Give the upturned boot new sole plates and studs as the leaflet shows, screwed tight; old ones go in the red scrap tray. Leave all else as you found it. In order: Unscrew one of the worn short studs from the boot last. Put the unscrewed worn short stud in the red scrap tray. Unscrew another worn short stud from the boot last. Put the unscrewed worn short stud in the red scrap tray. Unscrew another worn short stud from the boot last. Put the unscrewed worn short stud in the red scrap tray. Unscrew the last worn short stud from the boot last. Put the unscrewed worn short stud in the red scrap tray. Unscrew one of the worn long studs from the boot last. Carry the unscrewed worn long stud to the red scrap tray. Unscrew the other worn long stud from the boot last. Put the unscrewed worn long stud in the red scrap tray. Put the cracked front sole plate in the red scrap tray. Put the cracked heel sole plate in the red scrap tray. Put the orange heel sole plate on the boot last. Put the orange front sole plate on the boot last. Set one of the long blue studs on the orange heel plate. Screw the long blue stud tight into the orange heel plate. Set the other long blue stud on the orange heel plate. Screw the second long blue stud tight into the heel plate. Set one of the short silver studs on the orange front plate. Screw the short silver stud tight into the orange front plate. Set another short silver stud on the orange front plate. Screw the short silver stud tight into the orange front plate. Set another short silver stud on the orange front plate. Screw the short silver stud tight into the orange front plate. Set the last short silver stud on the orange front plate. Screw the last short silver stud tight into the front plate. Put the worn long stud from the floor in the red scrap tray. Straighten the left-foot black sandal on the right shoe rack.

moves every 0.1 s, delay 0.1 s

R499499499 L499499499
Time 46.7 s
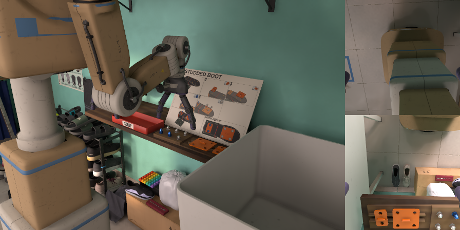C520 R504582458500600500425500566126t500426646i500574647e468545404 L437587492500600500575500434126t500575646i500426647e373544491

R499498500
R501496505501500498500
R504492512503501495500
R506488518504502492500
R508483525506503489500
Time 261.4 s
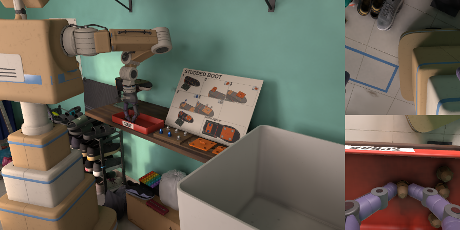C520 R451625566500600500424500565010t500486646i500513646e489526543 L318636607500600500596500473126t500575646i500426647e272596563

hold
R499498500
hold
R499492499
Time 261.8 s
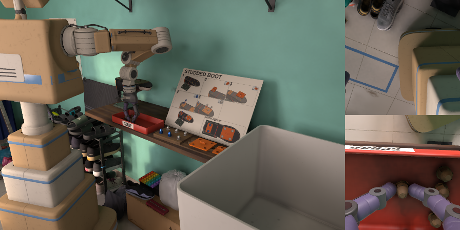C520 R451625566500600500424500565013t500485646i500515646e489526543 L318636607500600500596500473126t500575646i500426647e272596563

R499482499500500501500e503488495
R499469501501500504500e506481485 Le501499499
R498458504502500509500
R494450510503500508500
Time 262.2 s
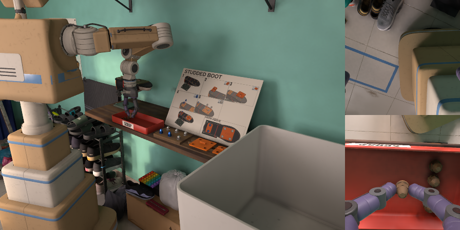C520 R451618566498600501424498565013t500485646i500515646e490522540 L318636607500600500596500473126t500575646i500426647e272595563

R490446518502500502500
R486446524500500496500e485461525
R484444527498500494500e476449532
R484446529497500494500e468445530
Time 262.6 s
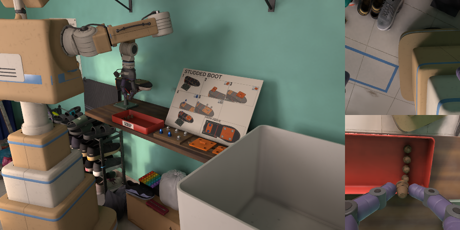C520 R447594575494600504424493565013t500484646i500515646e489510538 L318636607500600500596500473126t500575646i500426647e273596563

R485450533497500495500e465452528
R486463540498500497500e467469529
R487476550e464478532
R489488557e461486536
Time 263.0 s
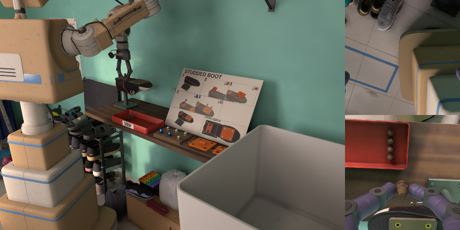C520 R441576591500600500424500565013t500485646i500515646e476491550 L318636607500600500596500473126t500575646i500426647e273595563

R490495559e461496537
R490498559e459504538
R490499559501500500500
R491500558
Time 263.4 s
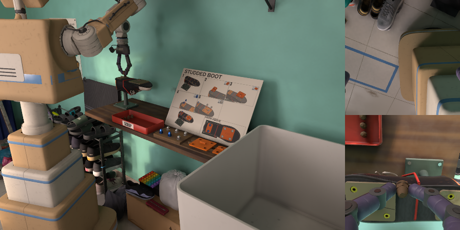C520 R437574616500600499424500565013t500485646i500515646e459488565 L318636607500600500596500473126t500575646i500426647e272596563

R492501554
R493504547
R495512535
R497519521
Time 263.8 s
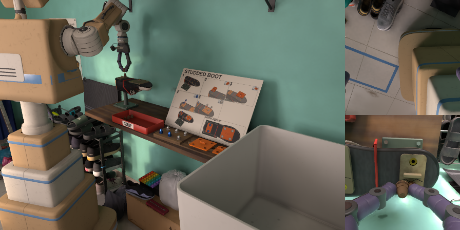C520 R434574636499600499425500566013t500485646i500515646e436496580 L318636607500600500596500473126t500575646i500426647e272596563

R500520509
R501515501
R501508498i500501500
hold
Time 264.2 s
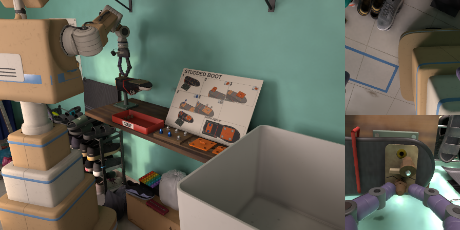C520 R434582642500600500424500565014t500484646i500514646e430504585 L318636607500600500596500473126t500575646i500426647e272596563

hold
hold
hold
Rt500501499
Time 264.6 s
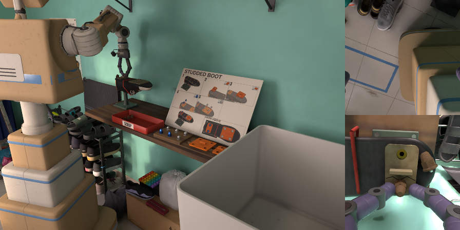C520 R434583642500600500424500565015t500483646i500515646e431505585 L318636607500600500596500473126t500575646i500426647e272596563

hold
hold
hold
Rt500499500i500496500
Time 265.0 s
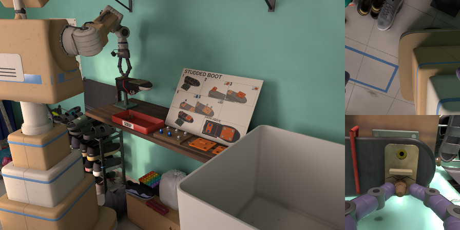C520 R434583642500600500424500565016t500483645i500515646e431505585 L318636607500600500596500473126t500575646i500426647e272596563

R501499497
Rt500499501
R501499497500497500500i500496500
R500499498500484500500i500499500
